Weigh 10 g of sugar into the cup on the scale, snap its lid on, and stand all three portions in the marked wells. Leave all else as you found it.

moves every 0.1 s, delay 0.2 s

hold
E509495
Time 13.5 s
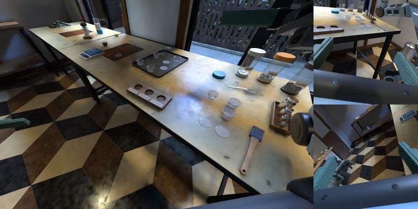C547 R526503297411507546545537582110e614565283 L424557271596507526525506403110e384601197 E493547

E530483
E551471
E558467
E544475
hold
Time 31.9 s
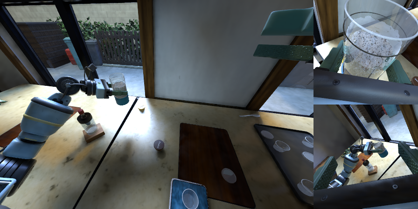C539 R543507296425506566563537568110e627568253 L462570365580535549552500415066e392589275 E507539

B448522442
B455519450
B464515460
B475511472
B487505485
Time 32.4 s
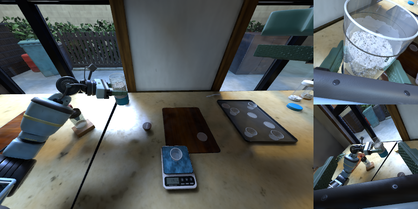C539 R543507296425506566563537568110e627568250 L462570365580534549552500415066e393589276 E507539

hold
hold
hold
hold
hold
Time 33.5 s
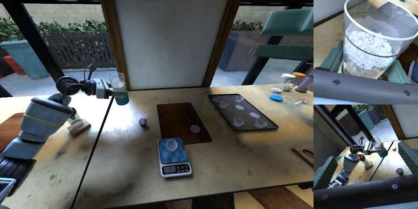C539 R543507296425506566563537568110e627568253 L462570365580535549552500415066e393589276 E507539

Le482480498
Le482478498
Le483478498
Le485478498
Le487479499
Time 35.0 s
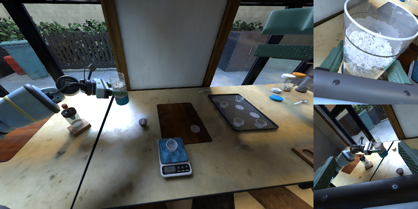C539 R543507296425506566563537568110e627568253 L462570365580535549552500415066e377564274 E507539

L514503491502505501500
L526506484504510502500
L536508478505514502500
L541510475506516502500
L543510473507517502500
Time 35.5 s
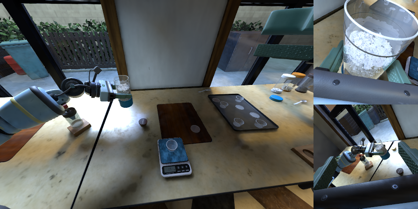C539 R543507296425506566563537568110e627568253 L472573359585534540540505409066e380567276 E507539

L545512472507517502500e518510512
L545512471507517502500
L544511472507517503500
L543512472506517503500
L542511473506517502500
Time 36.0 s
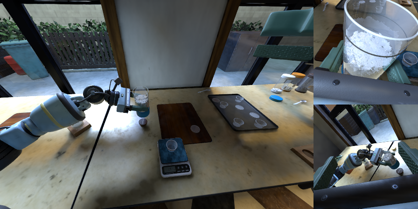C539 R543507296425506566563537568110e627568253 L496580344592535516509519402066e390573283 E507539

L542511473506517502500
L541511473507517503500
L539511475508516503500
L531511482510512502500
L522510489512509501500
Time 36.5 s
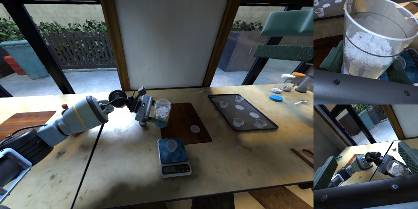C539 R543507296425506566563537568110e627568253 L518586330591539491478531408066e407578290 E507539

L511510498515505500500
L504510505517501500500
L500509508518500499500e495501498
L499508508518500499500
L500509508518500499500
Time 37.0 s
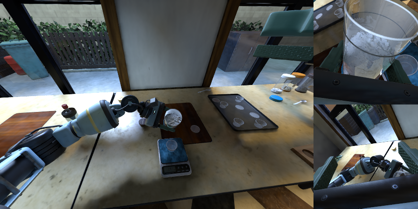C539 R543507296425506566563537568110e627568253 L525592329590542495470555422066e411580291 E507539

L500509507519500499500
L500510506519500499500
L500509505518500499500
L500509503517500499500
L500507503516500500500
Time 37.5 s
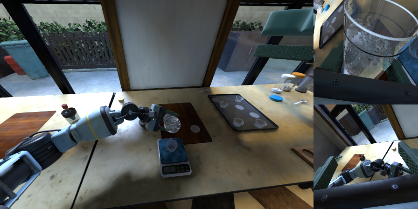C539 R543507296425506566563537568110e627568253 L525598333591539511471581448066e409584288 E507539

L500505502512500500500
L500504501507500500500
L499502501504500500500
hold
hold
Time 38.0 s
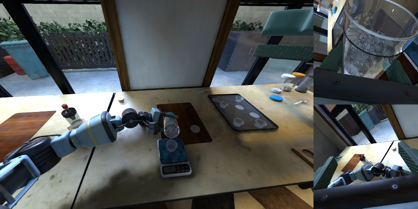C539 R543507296425506566563537568110e627568253 L525601334591537517471588462065e408586287 E507539

hold
hold
hold
hold
hold
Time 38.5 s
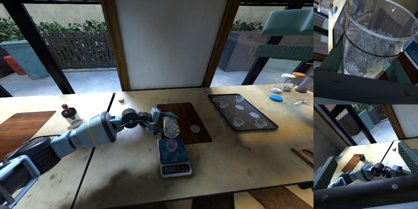C539 R543507296425506566563537568110e627568253 L525601334591537517471588462065e408586287 E507539

hold
hold
hold
L501500500503500499500
L503501502507500499500
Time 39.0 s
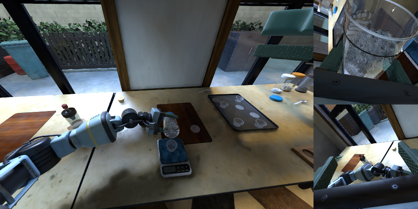C539 R543507296425506566563537568110e627568253 L525600334591537517471588462066e408586287 E507539

L503502502511499499500
L503503502514499499500
L501502500516500499500
L500499499516500499500
L500498499513500499500
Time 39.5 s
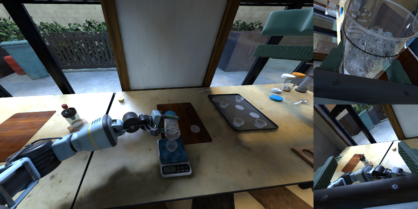C539 R543507296425506566563537568110e627568253 L526602335592531525473594481066e408589285 E507539

L500496498511500500500
L500488496520500499500
L500482493526500499500
L500492497509500500500
L500506503490500500500
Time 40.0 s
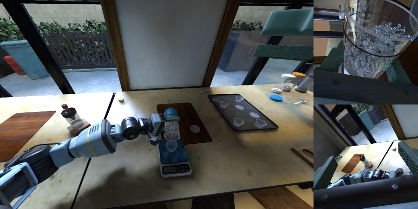C539 R543507296425506566563537568110e627568253 L526597333592519534474595515066e406593282 E507539

L500502502497500500500
L499492497512500500500
L500497498503500500500
L500508503487500500500e500488508
L500501502497500500500
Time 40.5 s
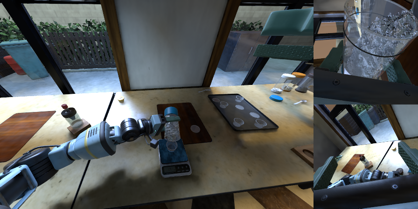C539 R543507296425506566563537568110e627568253 L526598333592520533474596513065e406593282 E507539

L499491498512500499500
L500498498502500500500
L500507503487500500500
L500502501497500500500
L499492498512500500500
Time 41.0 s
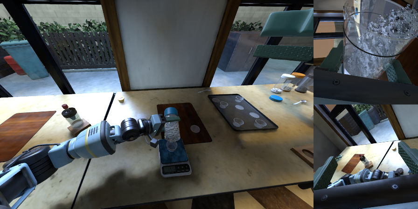C539 R543507296425506566563537568110e627568253 L526599334592523531474597505065e406590284 E507539

L500497498503500500500
L500507503488500500500
L500502502497500500500
L500492498512500500500
L500497498502500500500e499498501
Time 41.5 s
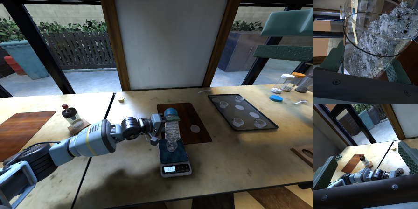C539 R543507296425506566563537568110e627568253 L526599334592523532474596506065e406590283 E507539

L500509503485500500500e500486510
L499509505486500500500e500487509
hold
hold
hold
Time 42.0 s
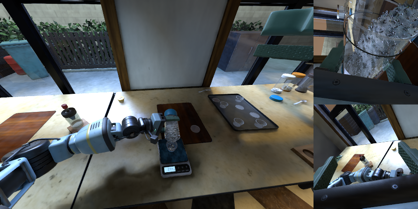C539 R543507296425507566563537568110e627568253 L526601334592525530474597498065e406587285 E507539

hold
L500500500
hold
L500498499502500500500
L500491497512500500500
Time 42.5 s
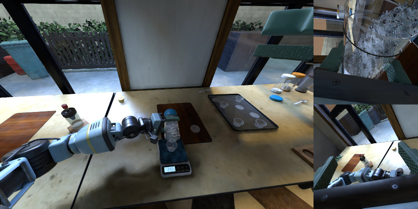C539 R543507296425506566563537568110e627568253 L526601334592525530474597498066e406587285 E507539

L500487495519500500500
L500496499505500501500
L500507503488500501500
L500501501497500500500
L500492497513500499500
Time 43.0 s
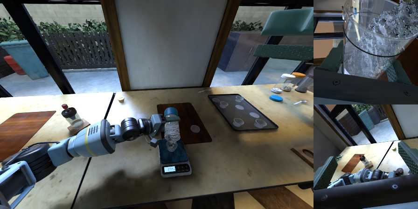C539 R543507296425506566563537568110e627568253 L526600334592525531473596503066e406588285 E507539

L500497498504500500500
L500507503488500501500e500487508
L500501502497500500500e499493504
L499491497512500499500
L499497497503500500500
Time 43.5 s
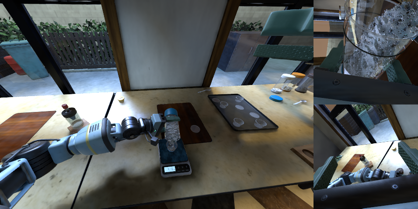C539 R543507296425506566563537568110e627568253 L526599334592524532473596506066e405587285 E507539

L500508503486500500500
L501510505486500500500
hold
hold
L499499499500500500500
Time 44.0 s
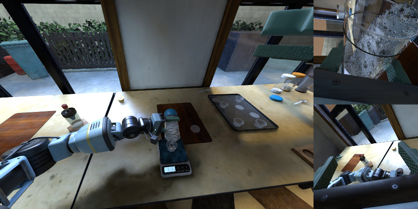C539 R543507296425506566563537568110e627568253 L526601334592526530473596499065e406586286 E507539

hold
hold
hold
hold
hold
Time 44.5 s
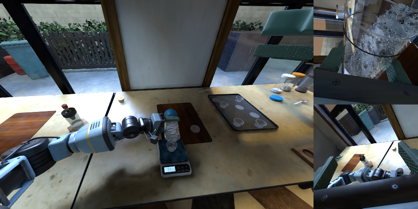C539 R543507296425506566563537568110e627568253 L526601334592526530473596498065e406586286 E507539

hold
hold
hold
hold
L500490497513500500500
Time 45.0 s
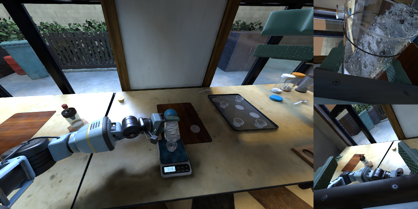C539 R543507296425506566563537568110e627568253 L526601334592526530473596498065e406586286 E507539

L500484495522500499500
L500494499506500500500
L500507503488500500500
L500501501497500500500
L499491497513500500500
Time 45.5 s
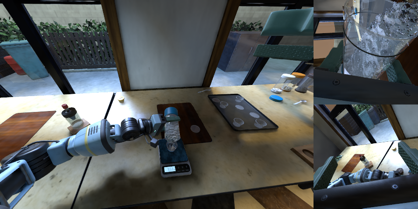C539 R543507296425506566563537568110e627568253 L526599334592524532473596505066e405587285 E507539

L500496498503500500500
L500508503488500500500e500485509
L500502501497500500500
L499491498513500500500
L500497498503500500500
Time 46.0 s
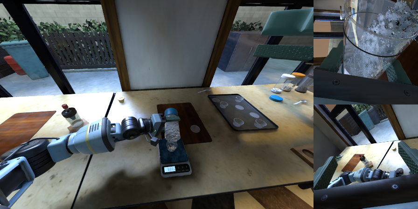C539 R543507296425506566563537568110e627568253 L526599334592523532473596508065e405586285 E507539

L500509503486500500500
L500509504486500500500
L500503503
hold
L500499499500500500500
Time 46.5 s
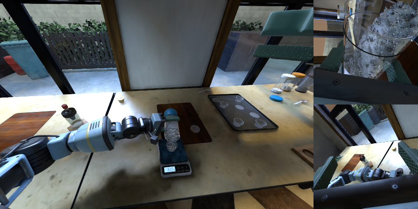C539 R543507296425506566563537568110e627568253 L526600335592525530473596500065e405584287 E507539

hold
hold
hold
hold
hold
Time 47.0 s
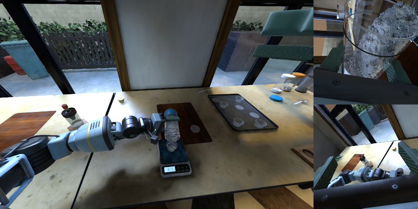C539 R543507296425506566563537568110e627568253 L526600334592526530473596500065e405584287 E507539

hold
hold
L499491497511500499500
L499486495518500499500
L500497498504500500500
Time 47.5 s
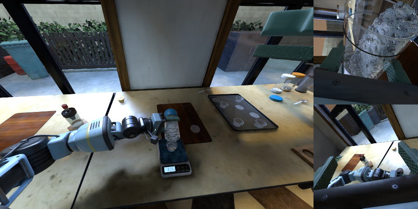C539 R543507296425506566563537568110e627568253 L526598333592522532474596510066e405585286 E507539

L500508503488500500500
L500502501497500500500
L500491497512500500500
L500497498503500500500
L500509503486500500500e500482511
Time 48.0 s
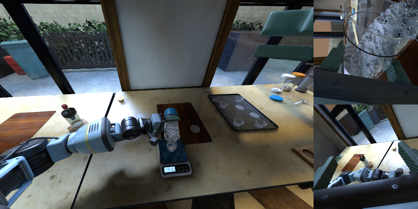C539 R543507296425506566563537568110e627568253 L526598333592521533473596513066e405587284 E507539

L500510505486500500500
hold
hold
hold
hold
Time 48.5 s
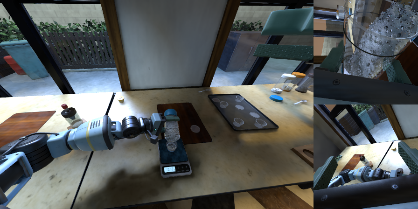C539 R543507296425506566563537568110e627568253 L526600334592526530474596499065e405582288 E507539

hold
hold
hold
L499490496513500500500
L499484494521500500500
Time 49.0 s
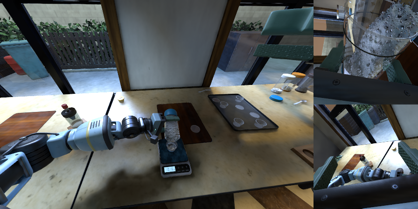C539 R543507296425506566563537568110e627568253 L526600334592525530473596501066e405582288 E507539

L499496498505500500500
L500509503486500500500
L500510505486500500500
hold
hold
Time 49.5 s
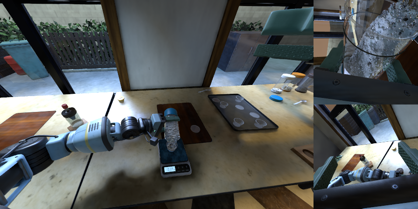C539 R543507296425506566563537568110e627568253 L526600334592525530473596501066e405582287 E507539

hold
hold
hold
hold
hold
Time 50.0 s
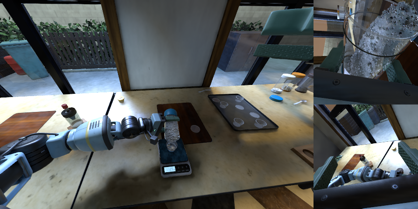C539 R543507296425506566563537568110e627568253 L526600334592525530473596501065e405582287 E507539

hold
L500493498508499500500
L500489497514499500500
L501500499500500500500
L501510504484500500500
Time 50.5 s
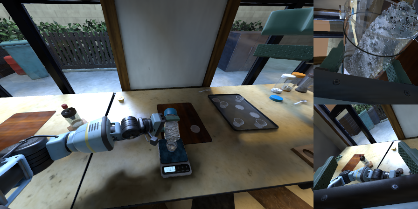C539 R543507296425506566563537568110e627568253 L526598333592522533473596511066e405586285 E507539

L500510505486500501500
hold
L499500499499500500500
hold
L500499500
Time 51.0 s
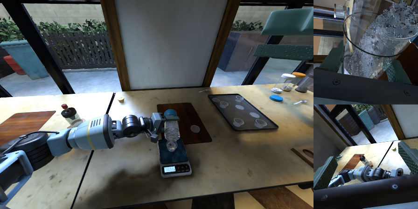C539 R543507296425506566563537568110e627568253 L526601335592528529473596495065e405581288 E507539

hold
hold
hold
hold
L500500500498500500500
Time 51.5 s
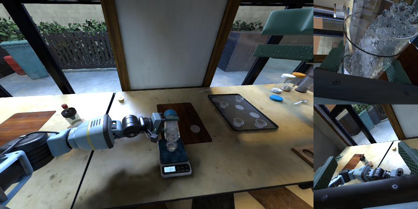C539 R543507296425506566563537568110e627568253 L526601335592528529473596494066e405581288 E507539

L500502500495500500500
L500503501491501500500e501484508
L500503502488501500500e503480510
L500500503485500501500
L500497502483500501500
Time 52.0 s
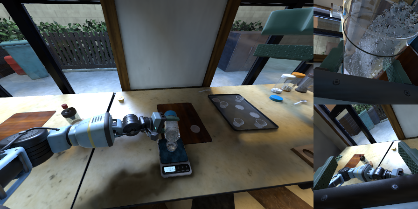C539 R543507296425506566563537568110e627568253 L526603335592532524472594480066e406576291 E507539

L500492504482500500500
L500489505481500500500
L500488507481500501500
L500487508482500501500
L500484507483500501500e508489507
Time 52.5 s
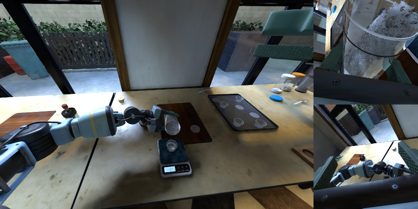C539 R543507296425506566563537568110e627568253 L526599338591539512471582451065e409574293 E507539

L500479506486499500500e506485507
L500468504490499500500
L499459502495500500500
L498452502498500500500
L494452503499498499500
